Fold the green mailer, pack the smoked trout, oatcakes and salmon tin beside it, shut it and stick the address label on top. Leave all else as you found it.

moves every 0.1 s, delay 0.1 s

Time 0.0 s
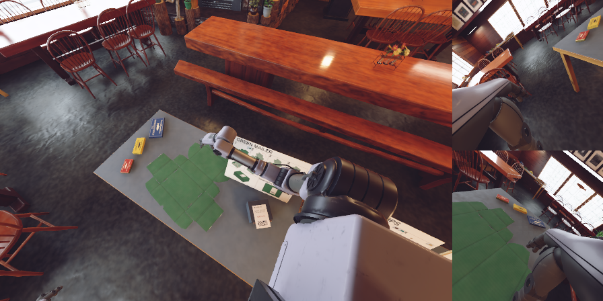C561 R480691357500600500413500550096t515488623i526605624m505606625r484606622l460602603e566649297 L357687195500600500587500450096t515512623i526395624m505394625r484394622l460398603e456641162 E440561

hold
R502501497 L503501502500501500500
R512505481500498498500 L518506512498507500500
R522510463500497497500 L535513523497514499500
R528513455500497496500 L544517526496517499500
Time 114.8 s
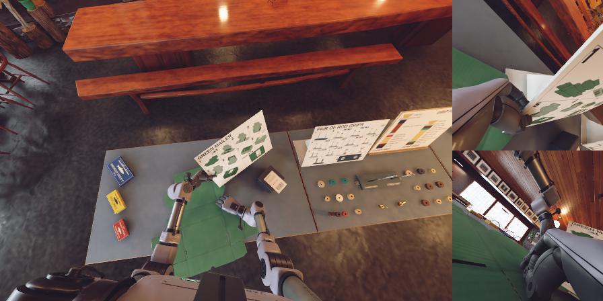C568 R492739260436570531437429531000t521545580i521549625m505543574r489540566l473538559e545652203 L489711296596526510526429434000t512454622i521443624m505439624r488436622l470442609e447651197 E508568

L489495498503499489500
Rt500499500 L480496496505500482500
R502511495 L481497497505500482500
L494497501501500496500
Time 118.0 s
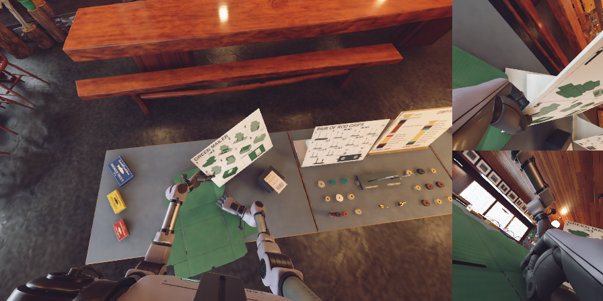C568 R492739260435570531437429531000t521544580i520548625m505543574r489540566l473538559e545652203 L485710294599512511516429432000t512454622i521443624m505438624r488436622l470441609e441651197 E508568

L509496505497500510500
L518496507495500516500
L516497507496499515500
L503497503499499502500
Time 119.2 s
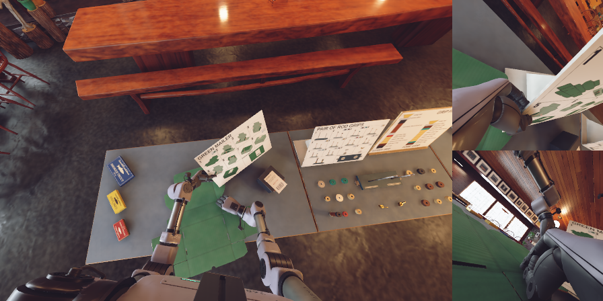C568 R492739260436570531437429531000t521544581i520548625m505543574r489540566l473538559e545652203 L489711296596527510527429435000t512454622i521443624m505438625r488436622l470442609e447651197 E508568

L489496499503500488500
Ri498471482 L480496496505500482500
L482497497505500482500
Rt500501499 L495497501501500496500
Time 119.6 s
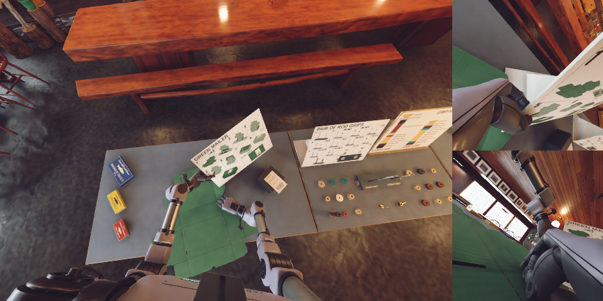C568 R492739260436570531437429531000t521544581i520548625m505543574r489540566l473538559e545652203 L485710294599512511516429432000t512454622i521443624m505438624r488436622l470442609e442651197 E508568

L509496505497500510500
L518496507495500516500
L516497507495499515500
L503497503499499502500
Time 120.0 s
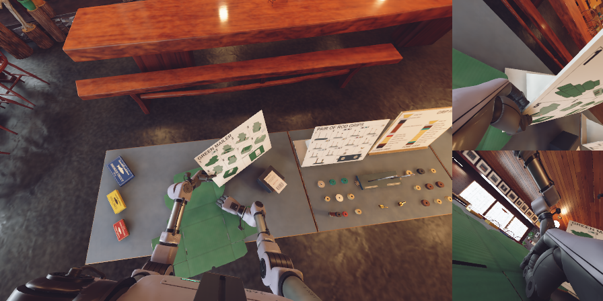C568 R492739260435570531437428531000t522545580i521548625m505543574r489540566l473538559e546652203 L488711296596527510527429435000t512454622i521443624m505438625r488436622l470442609e447651197 E508568

Rt499499500 L489496499504500488500
L480496496505500482500
L483497497504500483500
Ri498471483 L495497501501500495500
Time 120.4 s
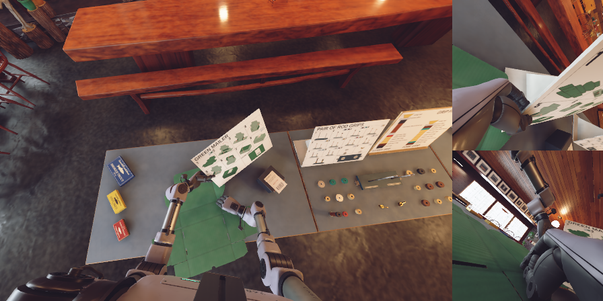C568 R492739260436570531437429531000t521544580i521549625m505543574r489540566l473538559e546652203 L485710294599512511517429432000t512454622i521443624m505438625r488436622l470442609e442651197 E508568

L509496505497500509500
L518496507495500516500
L516497507496500515500
L503496503499500502500
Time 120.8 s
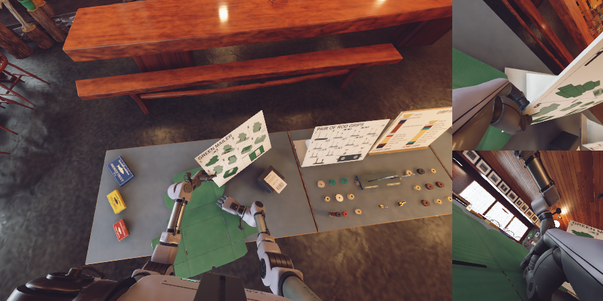C568 R492739260436570531437429531000t521544580i521549625m505543574r489540566l473538559e545652203 L489711296596527510527429435000t512454622i521443624m505438625r488436622l470442609e447651197 E508568

L489496499503500488500
L480496496505500482500
Rt501500500 L482497496505500483500
L495497501501500495500
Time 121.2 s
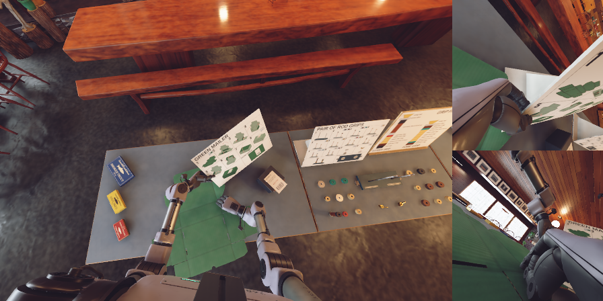C568 R492739260436570531437429531000t521544580i521549625m505543574r489540566l473538559e545652203 L485710294599512511516429432000t512454622i521443624m505438625r488436622l470442609e442651197 E508568

L510496505497500509500
Ri498471483 L518496507495500516500
L517497507495499517500
Ri498471482 L511497506497499510500t513467478i499514494r500508497
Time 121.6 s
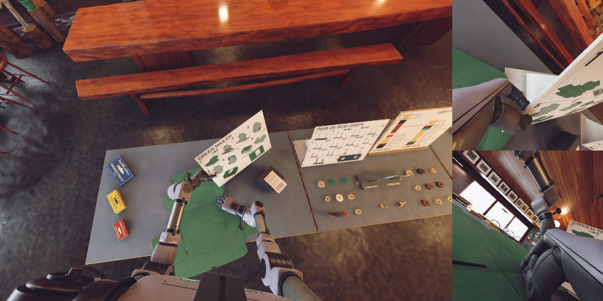C568 R492739260436570531437429531000t521544580i520548625m505543574r489540566l473538559e545652203 L488710296596527510526429435000t512454622i521443624m505438625r488436622l470442609e447651197 E508568

hold
L500496503500500500500
Ri498471482
hold
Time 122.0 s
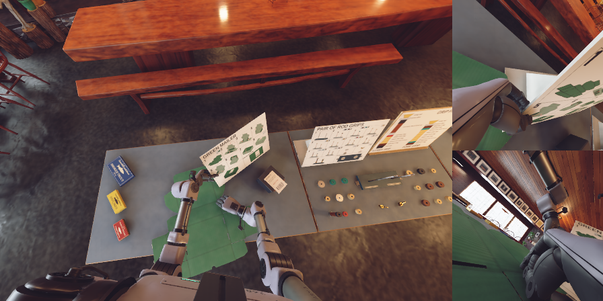C568 R492739260436570531437429531000t521544580i520548625m505543574r489540566l473538559e545652203 L490711296594533510532430436000t512454622i521443624m505438625r488436622l470442609e454650197 E508568

Rt500500501 L499496502500500497500
L490497499503500488500
L480497496506501479500
Rt499499500 L474497494507501475500
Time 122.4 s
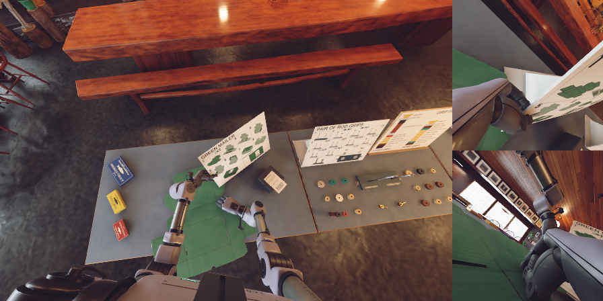C568 R492739260435570531437429531000t521544581i521548625m505543574r489540566l473538559e545652203 L488711296597523511524429434000t513454622i521442624m505438625r488436622l470442609e450651197 E508568

L475500493506500475500i499515494r500506498
L475503493505500476500
Ri498471483 L477503494505500479500
L491500498501500494500
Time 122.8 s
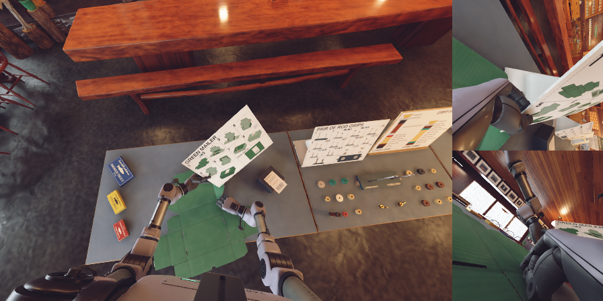C568 R492739260435570531437429531000t521544581i520548625m505543574r489540566l473538559e546652203 L479710293599487511499432427000t514454622i521442624m505438625r488436622l470442609e429650202 E508568

L509495503496500511500
L520493506494500519500
Rt500500499 L522494507493499522500t510467479
L522496508493499523500
